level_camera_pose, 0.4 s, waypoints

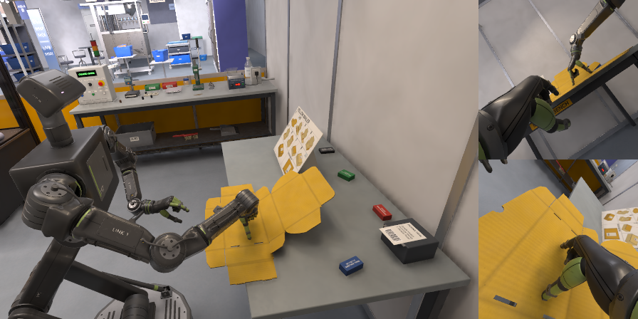R -26 737 819, 9 100 0, -12 1 99, 73, tips 15 -13 123, 15 106 123, 6 43 74, -10 40 66, -22 39 59. L -306 755 931, 81 57 -12, -57 82 7, 39, tips 15 -10 125, 15 -84 125, 6 -43 74, -10 -40 66, -22 -39 60. Base. Camera 1530, -4 47 88, 100 8 0
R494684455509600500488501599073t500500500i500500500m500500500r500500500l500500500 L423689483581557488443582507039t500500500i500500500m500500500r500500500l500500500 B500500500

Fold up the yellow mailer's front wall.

R493687454509600496490505599056t499503501i500492503m500500501l501500500 L436698473581558487443582507039i501501500r500500499l500499499
